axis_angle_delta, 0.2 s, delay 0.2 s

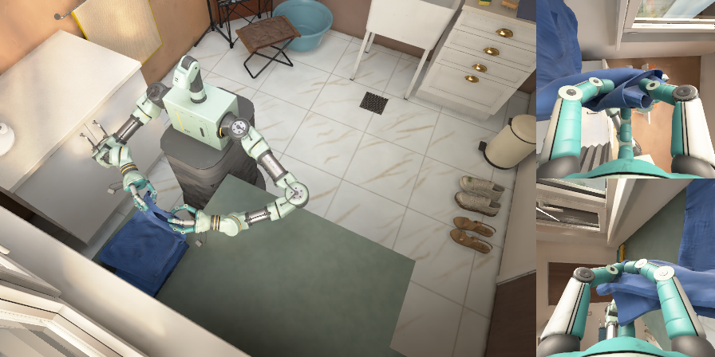R 515 96 1053, 48 86 -19, -39 1 -92, 4, tips 0 -11 145, 10 1 143, -5 8 142. L 494 171 977, 45 -88 15, 39 34 86, 40, tips 0 30 145, 24 -14 144, -24 -13 144. Base. Camera 755 736 2183, -43 -24 -87, -48 88 0

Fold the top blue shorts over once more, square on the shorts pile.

right position: 0.0 0.0 0.0; gripper: 2.2; thumb: 0.0 2.4 -1.6; index: -2.9 -1.2 -2.3; middle: 2.4 -1.9 -2.3
left position: 0.1 0.0 0.1; gripper: 1.7; thumb: 0.0 -1.0 -0.1; index: -0.9 0.5 -0.2; middle: 1.0 0.5 -0.2
base: 0.0 0.0 0.0
